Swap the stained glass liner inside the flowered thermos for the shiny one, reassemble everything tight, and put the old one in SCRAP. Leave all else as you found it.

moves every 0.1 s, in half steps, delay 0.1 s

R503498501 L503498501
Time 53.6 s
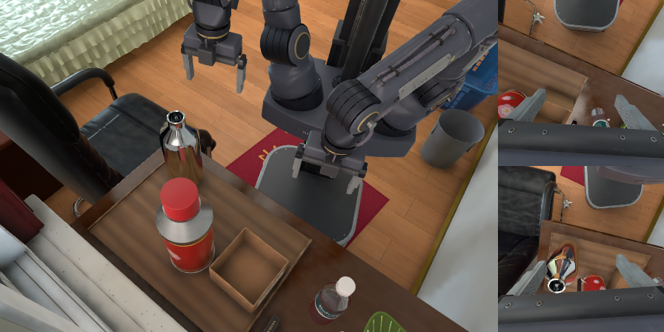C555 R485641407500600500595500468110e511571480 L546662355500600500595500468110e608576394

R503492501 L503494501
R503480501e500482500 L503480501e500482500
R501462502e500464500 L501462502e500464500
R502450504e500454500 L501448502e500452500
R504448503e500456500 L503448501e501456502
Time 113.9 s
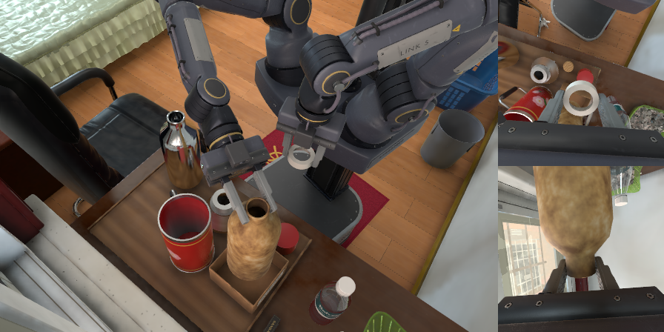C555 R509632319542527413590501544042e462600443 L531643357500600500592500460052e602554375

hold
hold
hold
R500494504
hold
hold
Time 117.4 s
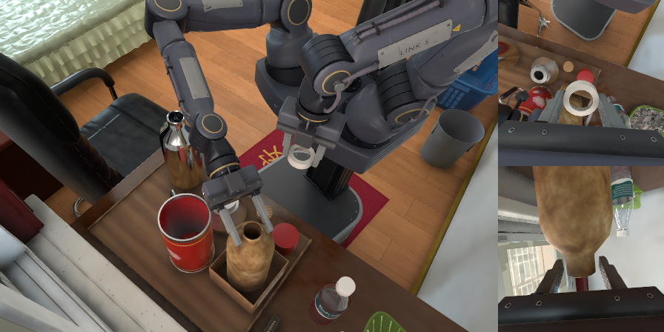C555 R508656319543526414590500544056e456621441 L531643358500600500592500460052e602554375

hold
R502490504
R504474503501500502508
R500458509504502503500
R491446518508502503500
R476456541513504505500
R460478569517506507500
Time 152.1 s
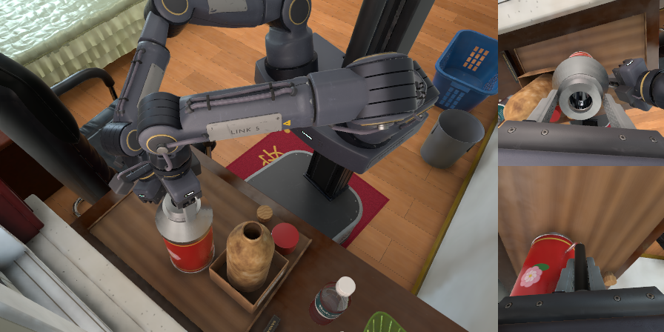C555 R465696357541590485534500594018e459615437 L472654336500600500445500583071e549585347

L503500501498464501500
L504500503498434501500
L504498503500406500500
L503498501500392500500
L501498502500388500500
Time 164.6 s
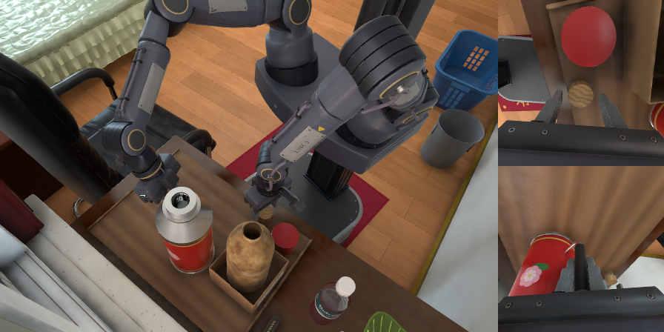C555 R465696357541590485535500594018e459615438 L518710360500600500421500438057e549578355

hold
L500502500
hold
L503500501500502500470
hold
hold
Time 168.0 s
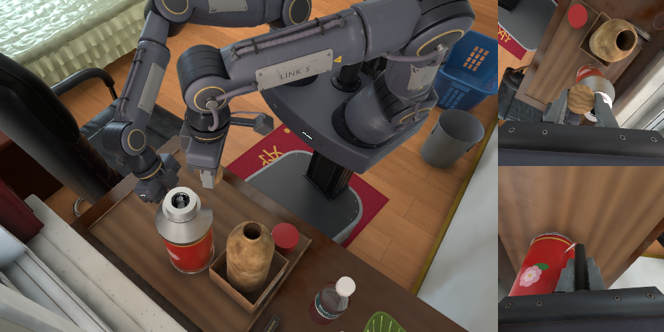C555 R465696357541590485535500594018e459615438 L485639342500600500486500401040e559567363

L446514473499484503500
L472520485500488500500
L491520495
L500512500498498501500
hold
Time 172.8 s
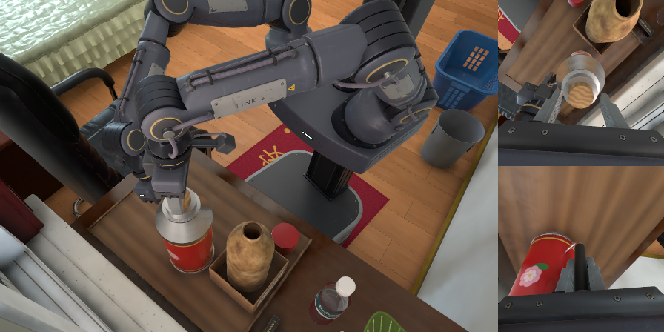C555 R465696357541590485535500594018e459615438 L473644336499600500499500400067e547575361

L581498511500488500500
L600514513500486500500
L610520515502484499500
L610522515502484499500
L611524517499484498500
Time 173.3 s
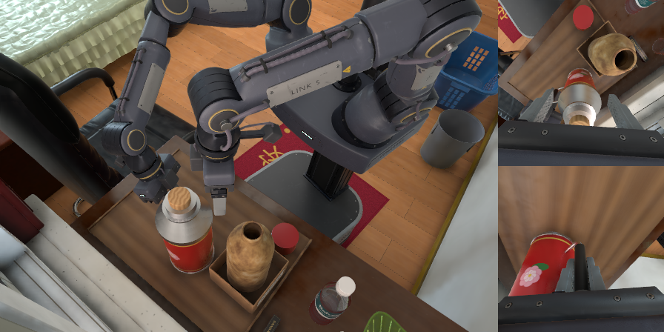C555 R465696357541590485535500594018e459615437 L493644338499600500511500401086e566564363

L608528516499484498500
L604536516502484499500
L596552513502486499500
L584570512500486500500
L565586510499484498500
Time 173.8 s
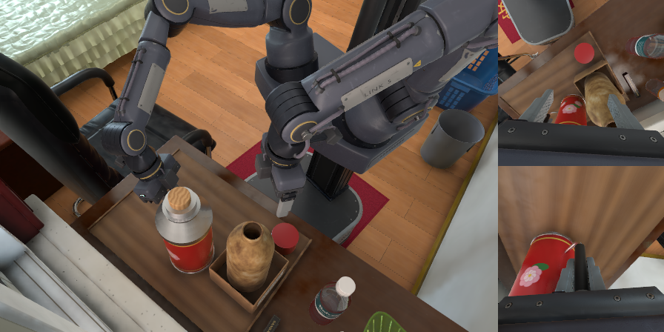C555 R465696357541590485535500594018e459615437 L521654342499600500525500403086e586557366

L545598509499484498500
L527606505502484499500
L513608503500484500500
L504608503500484500500
L501600502500486500500
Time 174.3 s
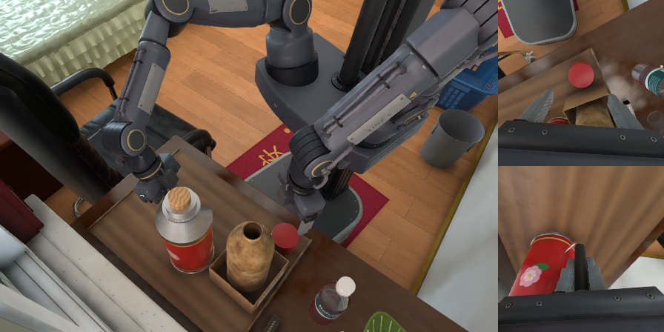C555 R465696357541590485535500594018e459615437 L531680344500600500539500408086e578561361

L501584502500488500500
L501558502498492501500
L501534502
hold
L501502502
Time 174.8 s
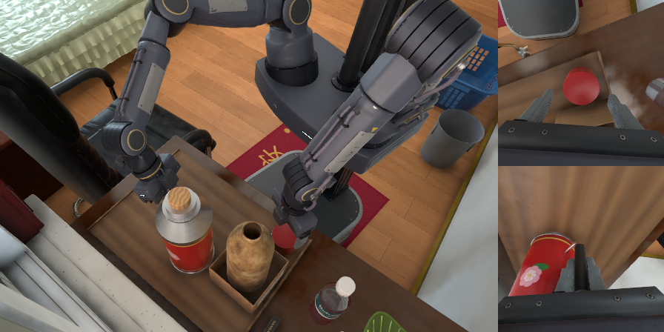C555 R465696357541590485535500594018e459615437 L531699344500600500547500412086e563570355

hold
hold
hold
L500512500
L500528500
L500544500
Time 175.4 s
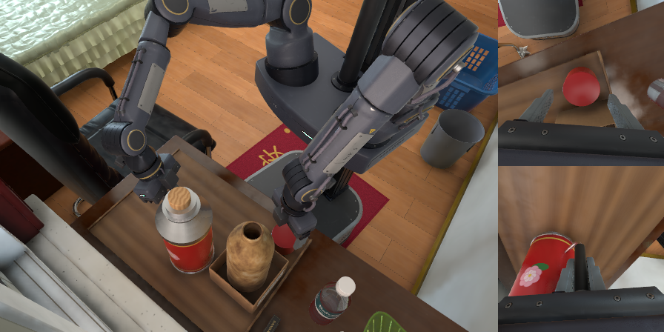C555 R465696357541590485535500594018e459615437 L531701344500600500547500411086e562570355

L500552500
L502546499
L503532501
L501516502
hold
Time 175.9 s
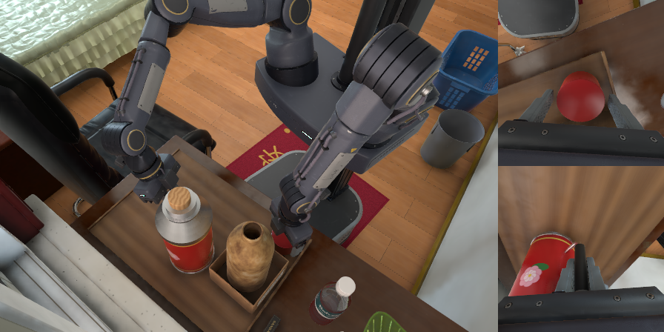C555 R465696357541590485535500594018e459615437 L531712343500600500547500411086e553578351

hold
L501498502500498500477
hold
hold
hold
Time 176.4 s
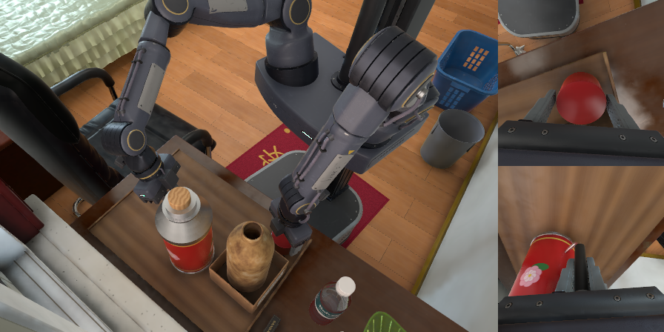C555 R465696357541590485535500594018e459615437 L531713344500600500547500412071e552579351

hold
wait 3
L503480501
L503458501
L501428502
L501406502
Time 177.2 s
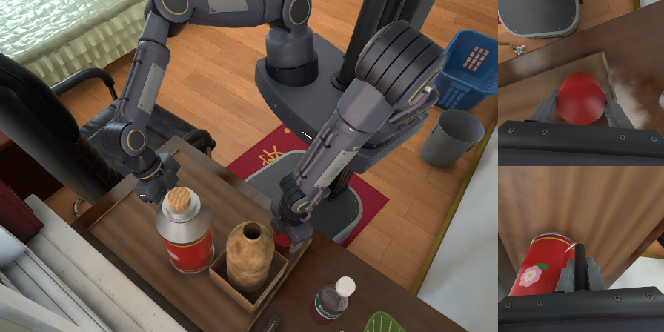C555 R465696357541590485535500594018e459615437 L531709343500600500547500412069e555576352

L500392500
L501388502
L501388502
L500386500
L498384501
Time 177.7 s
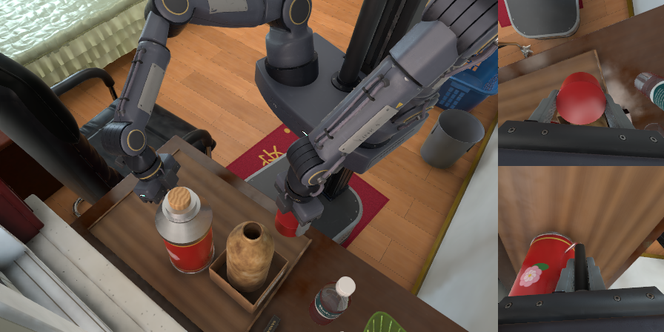C555 R465696357541590485535500594018e459615437 L531682344500600500547500412069e576561362

L496386500
L481388498
L467396496
L444408494
L424422491
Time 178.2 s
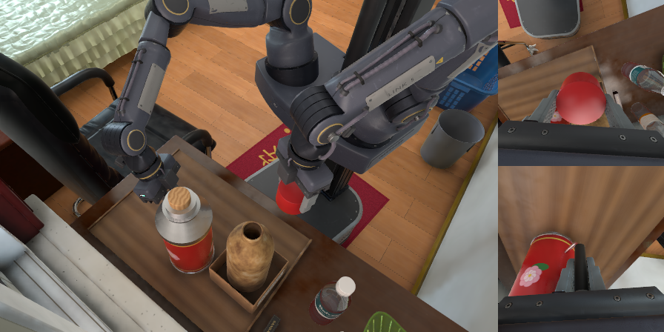C555 R465696357541590485535500594018e459615437 L527652343500600500547500412069e591556369

L407440488
L395454487
L392470489
L391476487
L391478487
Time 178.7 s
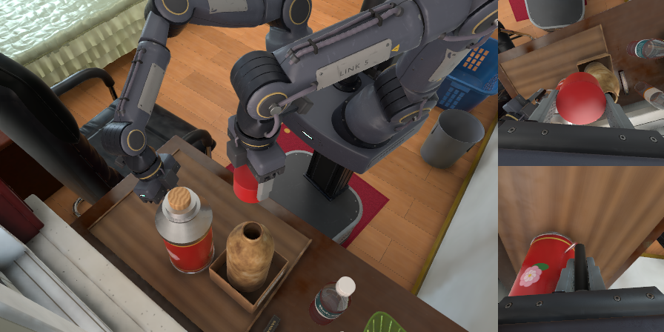C555 R465696357541590485535500594018e459615437 L503637340500600500547500412069e574559367

L392478489
L396486489
L410500489
L443528493
L473548495
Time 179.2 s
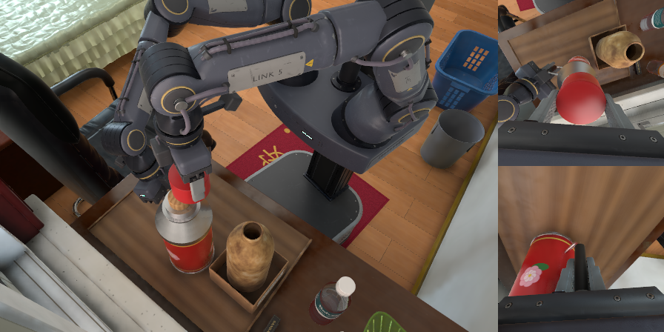C555 R465696357541590485535500594018e459615437 L476633336501600500547500412069e549572364

L493546499
L500532500
L503514501
hold
hold
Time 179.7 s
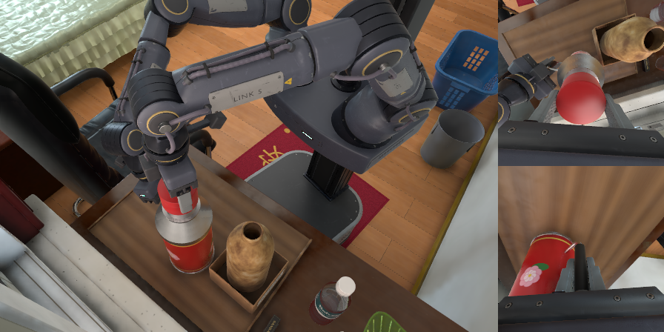C555 R465696357541590485535500594018e459615437 L472643336500600500547500412069e545575363

hold
L501498502
L500500500
L501504502
L501508502
L503510501
L503510501
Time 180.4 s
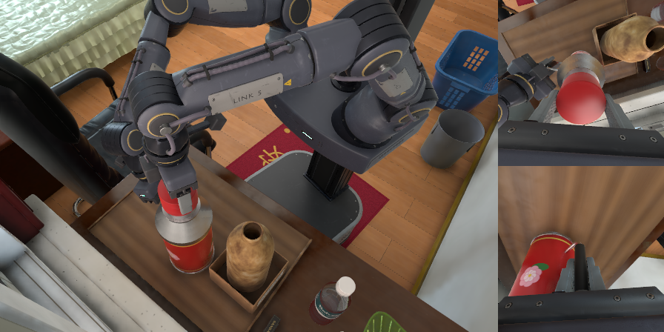C555 R465696357541590485535500594018e459615437 L472644336500600500547500412069e545575363

L503510501
L501512502
L503512501
L503512501
L503512501
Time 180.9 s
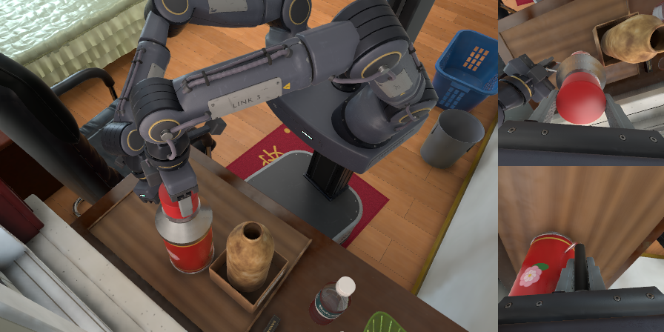C555 R465696357541590485535500594018e459615437 L472647336500600500547500412069e545576363

L501512502
L501512502
L503512501
L503512501
L503516501
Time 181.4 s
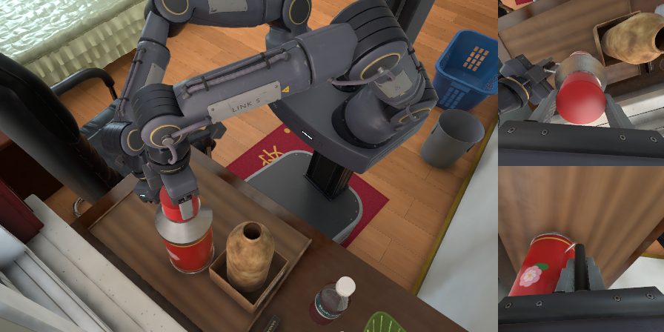C555 R465696357541590485535500594018e459615437 L472649336500600500547500412069e545576363

L503518501
R500500500500500500500 L500500500500500500500
hold
L503500501
hold
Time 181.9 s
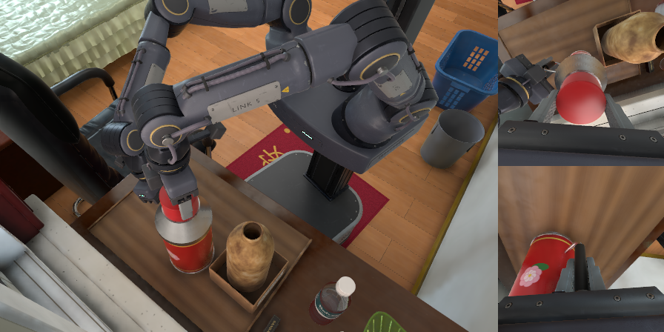C555 R465696357541590485535500594018e459615437 L472649335500600500547500412069e544576363

hold
hold
R501498502
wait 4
R503498501500500500517 L503500501500500500513
hold
hold
hold
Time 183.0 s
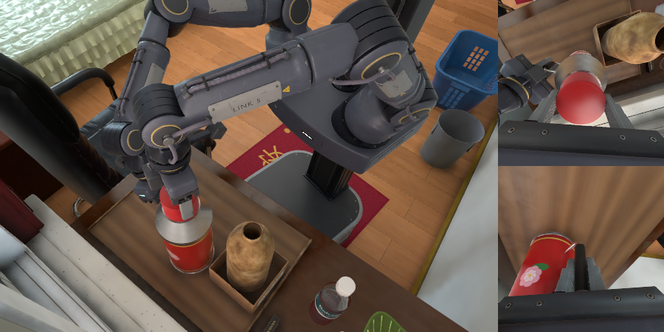C555 R465696357541590485535500594024e459615437 L472649336500600500547500412074e545576363

hold
hold
R498490501 L501488502
R493476504 L501472502
R485452505 L507450505502500499528
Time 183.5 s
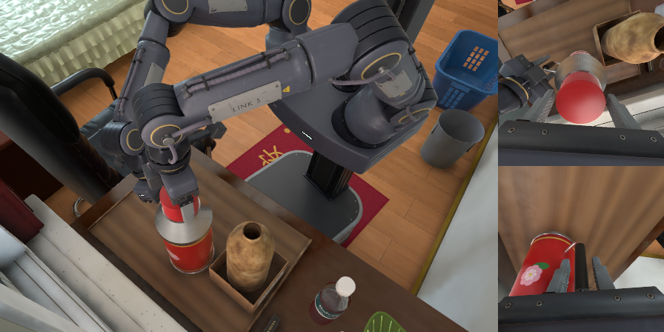C555 R465694357541590485535500594035e459614437 L472648335500600500547500412082e545576363

R478428509 L519434511
R472412511 L539430521
R465402515 L566440534
R465402515500500500540 L583452542
R465408515500500500540 L581460542
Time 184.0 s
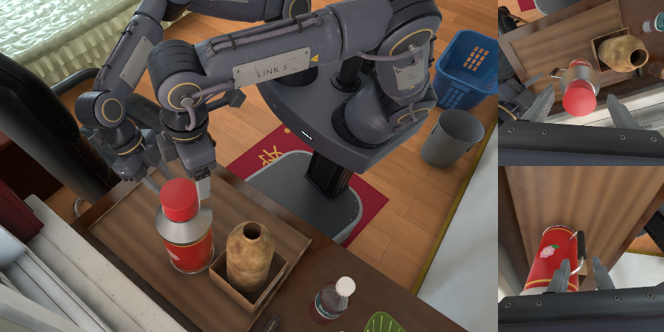C555 R457674360541590485535500594035e460606441 L482633341500600500547500412090e554568366

R470426512500500500540 L565468533
R478448509500500500540 L543478523
R487470506500500500540 L525488514
R497488504500500500540
R501498502500500500536 L504498503
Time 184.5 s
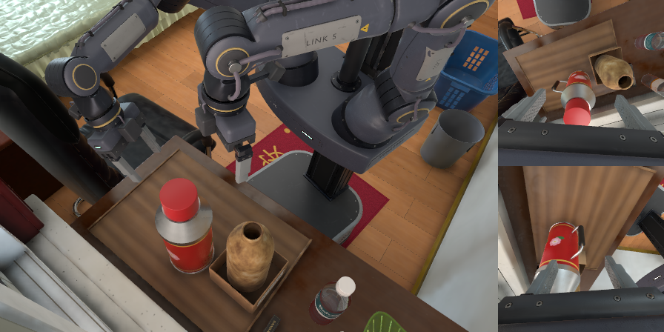C555 R451659362541590485535500594075e462602441 L494627347500600500547500412110e569560369

hold
hold
hold
hold
hold
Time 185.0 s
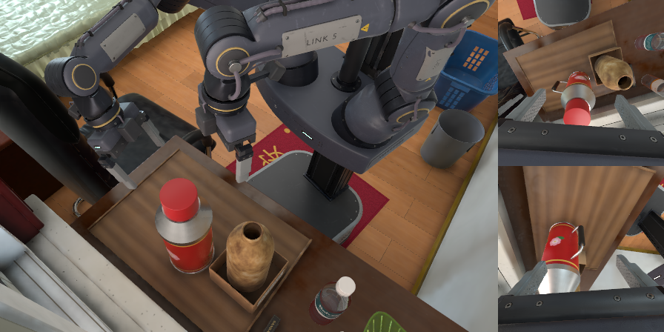C555 R451659362541590485535500594110e462602441 L494627347500600500547500412110e569560369

hold
hold
hold
hold
hold
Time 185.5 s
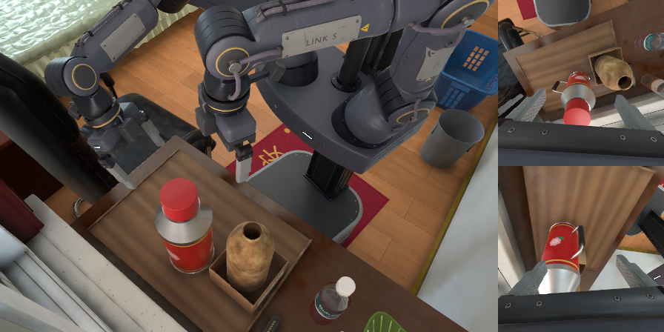C555 R451659362541590485535500594110e462602441 L494627347500600500547500412110e569560369

done
